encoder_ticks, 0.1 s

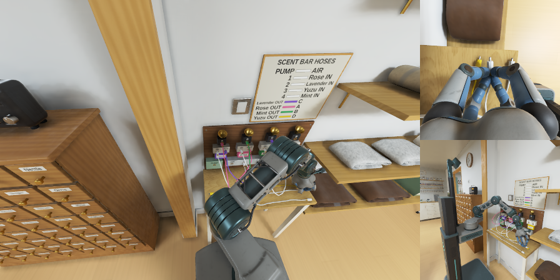R joints -28 91 53 82 10 24 154, 406 -432 47, 1 -37 -93, -73 63 -27, 6, tips 0 -14 157, 15 0 157, 0 11 159, -9 0 159. Torso joints 548. Base. Camera 24 154 808, 75 -8 -66, -11 -99 0
1724,3089,2655,2982,2161,2323,3803,6,0,-14,157,15,0,157,0,11,159,-9,0,159,548,0,0,2048

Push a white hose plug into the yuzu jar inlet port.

1705,3101,2645,2996,2173,2299,3798,0,0,1,149,-7,0,144,0,-15,142,16,0,141,548,0,0,2048
